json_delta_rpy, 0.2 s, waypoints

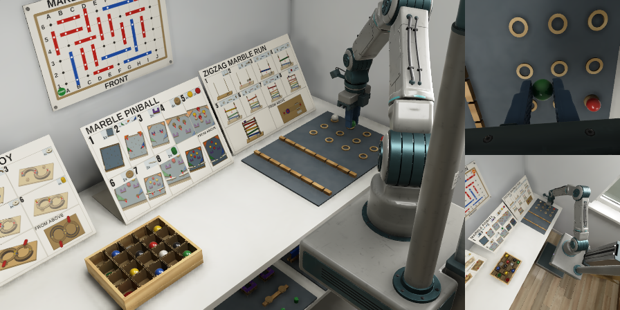R 474 -381 853, 0 0 -100, 1 -100 0, 23. Base. Camera -375 842 1741, 63 -53 -57, -67 -74 -6

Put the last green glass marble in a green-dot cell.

{"arm": {"position": {"x": 2.5, "y": 55.6, "z": -0.5}, "rotation": {"roll": 0.3, "pitch": 0.4, "yaw": 0.2}, "grip": 0.00}, "base": {"forward": 0.2, "left": 0.0, "turn_left": 0.1}}
